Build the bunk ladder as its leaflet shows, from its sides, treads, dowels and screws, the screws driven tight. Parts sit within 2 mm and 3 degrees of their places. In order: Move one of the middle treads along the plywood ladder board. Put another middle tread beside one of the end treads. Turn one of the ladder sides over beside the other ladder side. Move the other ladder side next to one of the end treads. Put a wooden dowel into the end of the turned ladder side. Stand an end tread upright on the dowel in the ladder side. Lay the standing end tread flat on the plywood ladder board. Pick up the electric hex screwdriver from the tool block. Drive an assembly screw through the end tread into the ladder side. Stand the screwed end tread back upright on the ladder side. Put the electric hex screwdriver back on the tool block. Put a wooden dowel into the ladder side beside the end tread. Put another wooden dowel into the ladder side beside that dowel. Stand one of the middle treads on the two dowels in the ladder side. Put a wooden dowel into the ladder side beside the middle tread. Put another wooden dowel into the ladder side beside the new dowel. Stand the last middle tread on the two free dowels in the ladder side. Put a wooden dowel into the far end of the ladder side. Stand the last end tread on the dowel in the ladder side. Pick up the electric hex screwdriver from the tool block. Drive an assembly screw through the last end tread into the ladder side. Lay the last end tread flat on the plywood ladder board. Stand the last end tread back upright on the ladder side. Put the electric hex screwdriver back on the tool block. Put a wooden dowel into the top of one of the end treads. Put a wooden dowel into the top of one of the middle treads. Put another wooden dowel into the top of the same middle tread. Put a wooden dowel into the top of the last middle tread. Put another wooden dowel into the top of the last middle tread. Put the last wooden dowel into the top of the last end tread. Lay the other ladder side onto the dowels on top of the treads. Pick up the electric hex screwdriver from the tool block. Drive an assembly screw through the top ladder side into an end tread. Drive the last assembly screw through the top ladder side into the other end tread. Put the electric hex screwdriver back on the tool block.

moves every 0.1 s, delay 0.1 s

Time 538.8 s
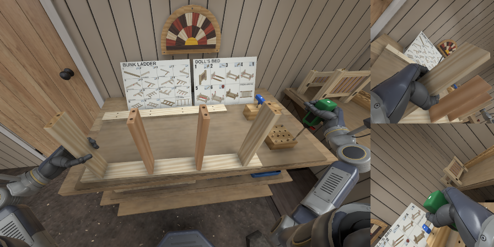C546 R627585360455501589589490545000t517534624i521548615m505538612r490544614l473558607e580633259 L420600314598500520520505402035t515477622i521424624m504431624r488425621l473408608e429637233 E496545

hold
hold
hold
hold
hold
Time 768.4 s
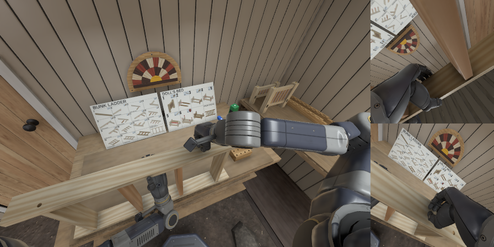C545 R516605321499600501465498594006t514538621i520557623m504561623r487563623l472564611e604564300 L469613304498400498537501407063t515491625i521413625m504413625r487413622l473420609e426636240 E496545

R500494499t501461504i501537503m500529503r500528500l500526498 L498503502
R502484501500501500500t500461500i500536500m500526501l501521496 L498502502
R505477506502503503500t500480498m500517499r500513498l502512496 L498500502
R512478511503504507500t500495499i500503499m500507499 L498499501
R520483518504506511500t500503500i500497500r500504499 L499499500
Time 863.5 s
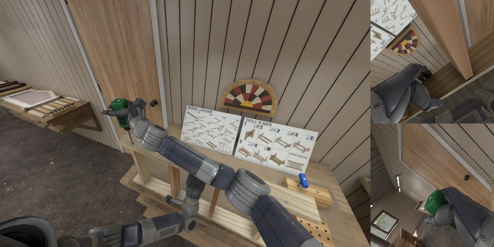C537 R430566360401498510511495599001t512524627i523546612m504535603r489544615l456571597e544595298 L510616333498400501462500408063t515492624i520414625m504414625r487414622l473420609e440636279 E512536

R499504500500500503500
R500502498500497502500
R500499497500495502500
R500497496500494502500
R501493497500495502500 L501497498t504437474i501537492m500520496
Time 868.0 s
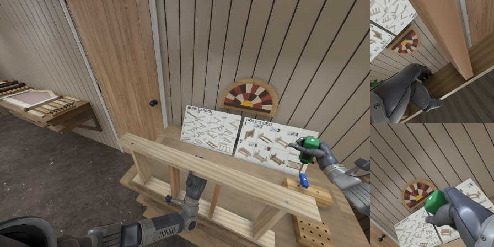C537 R625607354439514578576481562001t512525627i523546612m504535603r489544615l456571597e625594222 L510616332498400501461500408063t515492624i521414625m504414625r488414622l473420609e439636278 E512536

R548518491503510504500e495514504
R547519493503510505500
R546520494502510506500
R546521494502511506500 Lt505437473m501520496r500508499
R545522495502512506500
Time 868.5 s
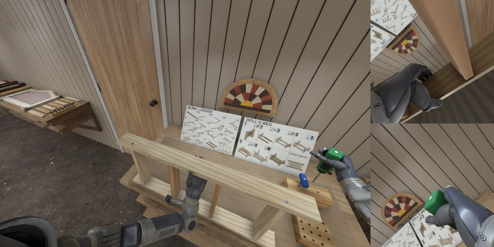C537 R652618351454503589588486546001t512525627i523546612m504535603r489544615l456571597e622601226 L510616332498400501461500408063t515492624i521414625m504414625r487414622l473420609e439636278 E512536

R543522496501512506500
R538521497501512506500
R527515498501509505500
R516509499500506503500
R507502499
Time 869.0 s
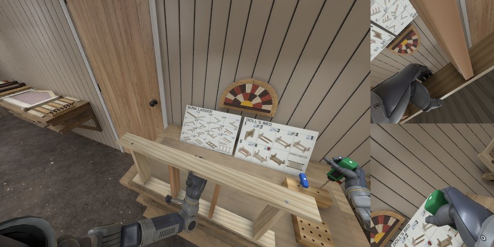C537 R671628351470497595595495530001t512525627i523546612m504535603r489544615l456571597e619606235 L510616332498400501461500408063t515492624i521414625m504414625r487414621l473420609e439636278 E512536

hold
hold
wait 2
R498498498499500500500
E499502
E492519
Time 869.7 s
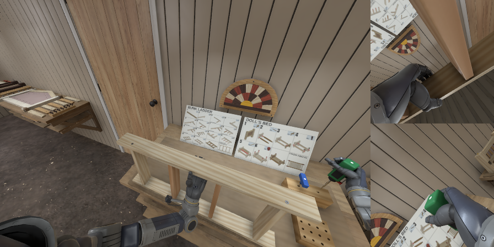C537 R671628351471498596596495529001t512525627i523546612m504535603r489544615l456571597e619606235 L510616332498400501461500408063t515492624i521414625m504414625r487414621l473420609e439636278 E512536

R499498499500500500500 E479548
E466578
E459593
E462586
E474558
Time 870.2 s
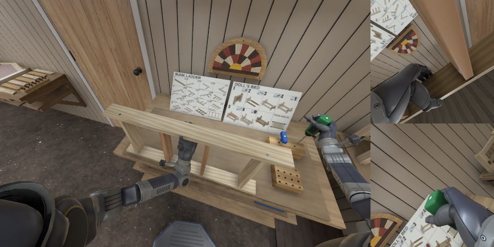C555 R653621376458497591591495542001t512525627i523546612m504535603r489544615l456571597e617599254 L495609335498400501474500403063t515492624i521414625m504414625r487414621l473420609e433629271 E504554

hold
hold
hold
hold
hold
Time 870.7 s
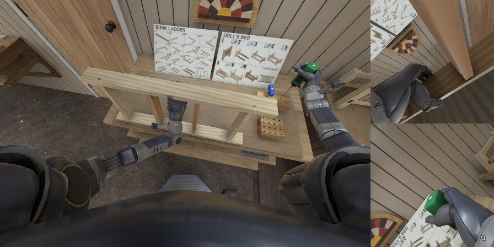C564 R643619388452497588588495548001t512525627i523546612m504535603r489544615l456571597e615596264 L488606336498400500481500402063t515492624i521414625m504414625r487414621l473420609e430627269 E500563

hold
R496502496499500500500
R494506494498500500500
R495508495
R498507497
R498506499
R499506499
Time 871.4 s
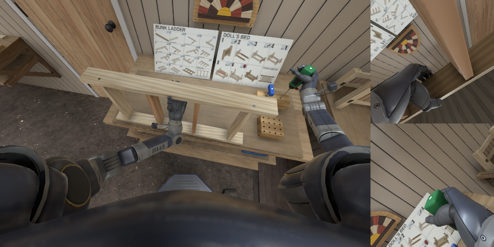C564 R641623387452499588588496548001t512525627i523546612m504535603r489544615l456571597e614598264 L488606336498400500481500402063t515492624i521414625m504414625r487414621l473420609e430627269 E500563

R499506498
R499506498
hold
hold
hold
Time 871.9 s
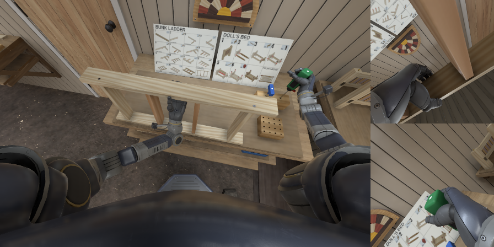C564 R641626387452499588588496548001t512525627i523546612m504535603r489544615l456571597e612599265 L488606336498400500481500402063t515492624i521414625m504414625r487414621l473420609e430627269 E500563

hold
hold
R497497499
hold
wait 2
R499499498500503500500
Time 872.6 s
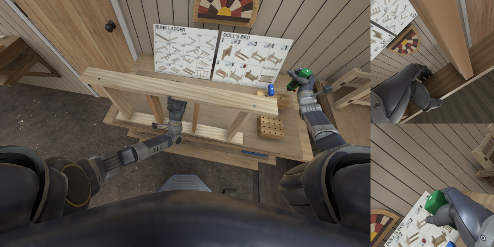C564 R641626387452499588588496548001t512525627i522546612m504535603r489544615l456571597e612599265 L488606336498400500481500402063t515492624i521414625m504414625r487414621l473420609e430627269 E500563

R500501498500507500500
R502504498500511500500
R503505499500514500500
R502506499500516500500
R502506499500516500500
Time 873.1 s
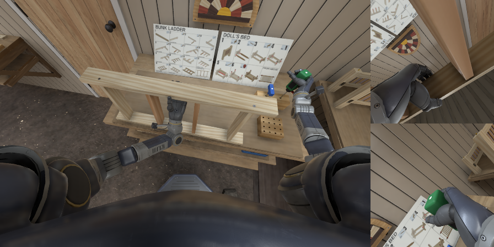C564 R643629387474498597597496526001t512525627i522546612m504535603r489544615l456571597e604610263 L488606336498400500481500402063t515492624i521414625m504414625r487414621l473420609e430627269 E500563

R503506499499516500500
R503507499499516500500
R503510499500516500500
R503514499499516500500
R504508499500516500500
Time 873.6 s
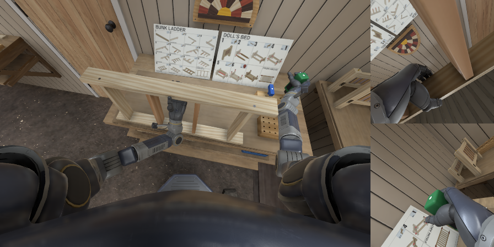C564 R647634388500499600600496500001t512525627i523546612m504535603r489544615l456571597e587620269 L488606336498400500481500402063t515492624i521414625m504414625r487414621l473420609e430627269 E500563

R503506499500516500500
R502506499500513500500
R501506500500509500500
R500505500500505500500
R499502499
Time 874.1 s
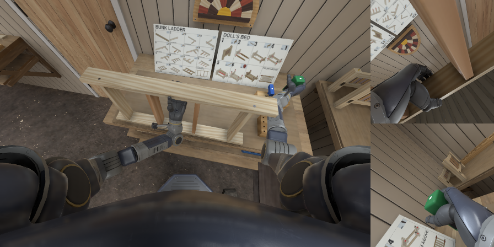C564 R649638388520499598598496480001t512525627i523546612m504535603r489544615l456571597e581619277 L488606336498400500481500402063t515492624i521414625m504414625r487414621l473420609e430627268 E500563

R499499499
hold
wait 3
R499498499t499516497i497494496m498490490r501497498 Lt506437473r501509500
Rt500506500i499498499m499496497r500499500
Rt500499500i500501500m500501500r500501500l500501500
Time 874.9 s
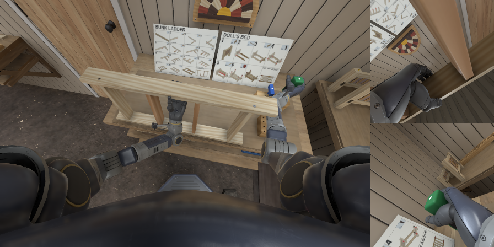C564 R649639388520499598598496480001t512525627i523546612m504535604r489544615l456571597e581619278 L488606336498400500481500402063t515492624i521414625m504414625r488414621l473420609e430627269 E500563

Rt500498500i500501501m500501500r499502500l499502500
Rt500499499i501502500m500502500r500503500l499503500
Rt500499499i501502500m500502500l499504500
R499498498t502493498i501515508m502518510r499520504l505510507
Rt504489497i501534512m502537516r497536505l510516511
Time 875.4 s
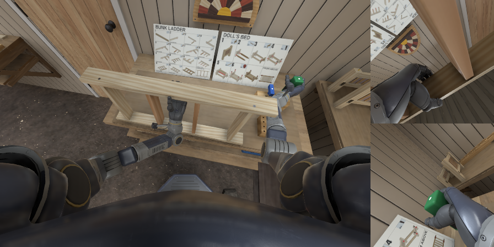C564 R649639388521499598598496479011t512519626i524551614m504540606r488549616l455575598e581619278 L488606336498400500481500402063t516492624i522414625m505414625r488414622l473420609e430627269 E500563

Rt504481496i496550509m500550516r500540504l511521506
Rt502479498i498545501m498537510r501532502l510521497
Rt500479499i496524498m498526504r501524501l506513495
Rt500486500i498507499m499516500r500515500l506505498
Rm500513500r500508500
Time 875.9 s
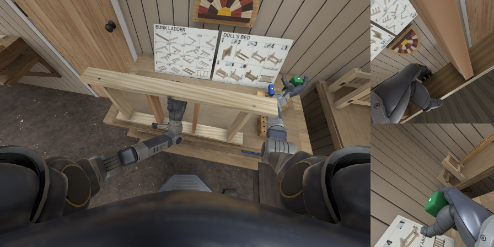C564 R649639388521499598598496479093t515492624i522607624m504594626r487599622l468604602e581619278 L488606336498400500481500402063t516492624i522414625m505414625r488414622l473420609e431627269 E500563

Rm500509500r500505500l503500500
Rt500499500
R499499497r500502500 L499499499t503452487i499527496m500514498r500506500
R498499493m500501500e502502494 Lt500485499i500508500m500504500r500502500
R497499487 Lt500501500i500499500m500499500r500499500l500499500
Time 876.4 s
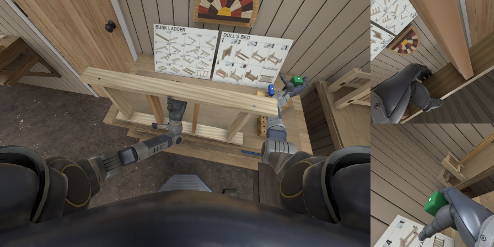C564 R649639387520499598598496480096t516487623i521606624m504606626r487607622l472604602e581620276 L488606336498400500481500402064t516492624i521414625m504414625r488414622l473420609e431627269 E500563

R495498478 Lt500502500i500498500m500498500r500498500l500497500
R493499471 Lt500502499i500497500m500497500r500496500l500496500
R492499467 L499500498t500503499i500496500m500496500r500495500l500494500
R492499465 Lt500513499i500488500m500488500r500488500l500491499
R492499465 L499501499t499513500i500486500m500486500r500488500l500489497
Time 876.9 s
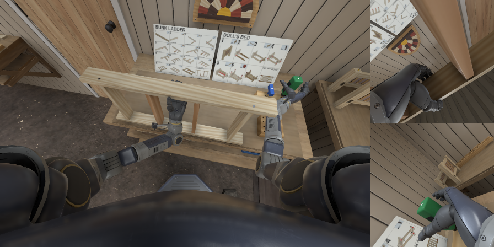C564 R646639374521499598598496479096t516487623i521606624m504606626r487607622l472604602e574628261 L488606336498400501481500402073t516497624i522409625m504409626r488409622l472414609e431627269 E500563

R492499466 L499501500t499507500i500491500m500491500
R492499469 L498503499t499499501i499500500m500499500r500499500l500494498
R493499473 L498507498i499506501m500504500r500503500l500498499
R495499481 L498514496i500505500l500499500
R497499489 L496518493l500499500
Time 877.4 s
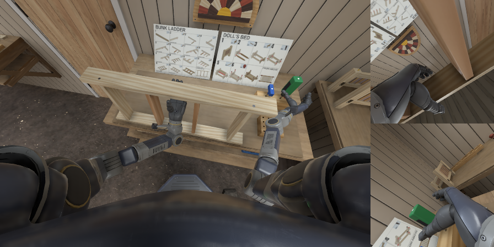C564 R643639358521499598598496479096t516487623i521606624m504606626r487607622l472604602e564632250 L488609336498400501481500402089t515505624i521402626m504401626r488401622l473403606e432627269 E500563

R499499495 L490517483501501501500t500499500
L484515473
L481511466e484503473
L480507462501501500500e479499479
L481504461e475495486
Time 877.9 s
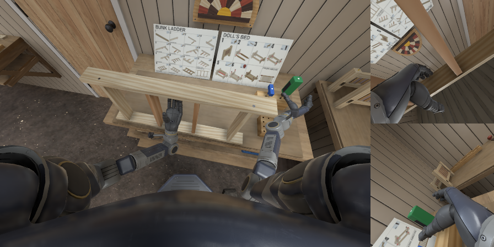C564 R642639356520499598598496479096t516487623i521606624m504606626r487607622l472604602e564632249 L481617324499400500480500402087t515504625i521403625m504402626r488402622l473403606e426628258 E500563

L483503462501500501500e476492492
L487502470500499500500e483493497
L492501480
L496500489
hold
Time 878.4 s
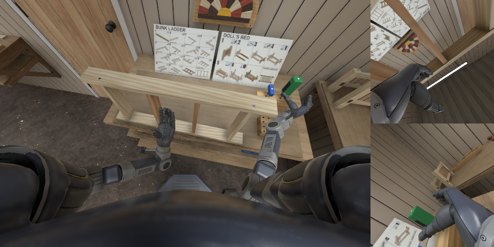C564 R642639357521499598598496479096t516487623i521606624m504606626r487607622l472604602e564632249 L475619309500400501480499402087t515504625i521403625m504402626r488402622l473403606e417625256 E500563

hold
R499499499
L500500499
hold
hold
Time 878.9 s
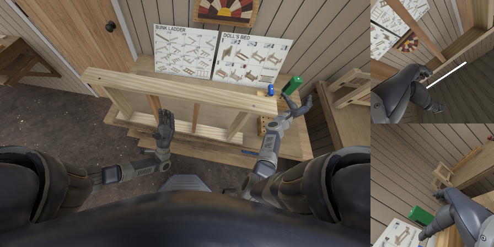C564 R642639357521499598598496479096t516487623i521606624m504606626r487607622l472604602e564632249 L475619309500400500480500402087t515504625i521403625m504402626r488402622l473403606e418626256 E500563

hold
R500500499
hold
hold
hold
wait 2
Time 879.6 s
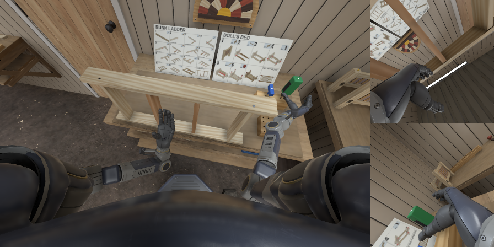C564 R642639357521499598598496479096t516487623i521606624m504606626r487607622l472604602e564632249 L475619309500400500480500402087t515504625i521403625m504402626r488402622l473403606e418626256 E500563

hold
hold
hold
hold
hold
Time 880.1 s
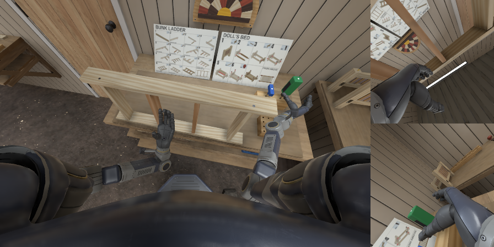C564 R642639357521499598598496479096t516487623i521606624m504606626r487607622l472604602e564632249 L475619309500400500480500402087t515504625i521403625m504402626r488402622l473403606e418626256 E500563

done
